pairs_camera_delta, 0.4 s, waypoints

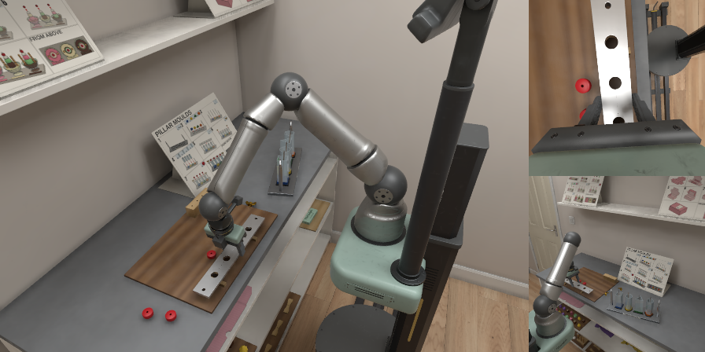R -98 226 1100, 16 65 74, 89 22 -39, 54. Camera 1671, -5 -82 -57

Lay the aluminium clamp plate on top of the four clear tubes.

position x=+28 y=-134 z=+84 rotation rx=-0.6 ry=-3.2 rz=-2.0 grip=-10
